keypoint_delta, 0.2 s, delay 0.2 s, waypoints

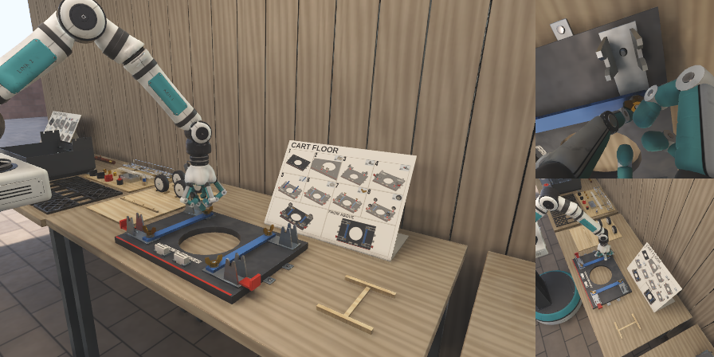R -215 405 1045, 0 100 0, 96 0 -29, 24, tips 0 5 143, 26 -8 108, 16 22 109, -16 22 108, -26 -8 109. Base. Camera 464, 0 28 96, 100 -1 0

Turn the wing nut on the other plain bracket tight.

R510501529505500499496500502t500493505i500500499m500500501r500499501l500501501 B500500500
